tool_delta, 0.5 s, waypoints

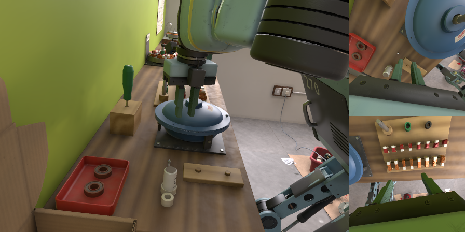R 142 204 1018, 0 100 0, -11 1 99, 75. L 49 249 577, -1 100 1, 94 0 34, 22. Base. Camera 387, 4 42 91, 100 -9 0

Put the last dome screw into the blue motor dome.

R500500500500500500500 L484466590500500486500
